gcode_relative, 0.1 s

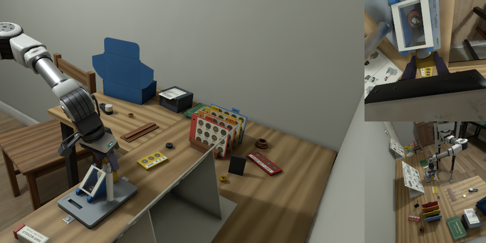R 748 -104 69, 33 6 -94, -49 86 -11, 39. Base. Camera 598 -798 606, 42 77 -48, 89 -44 9

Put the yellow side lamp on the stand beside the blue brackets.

G91 G1 X1.4 Y-2.3 Z-2.2 A2.2 B1.4 C0.0 S29.5
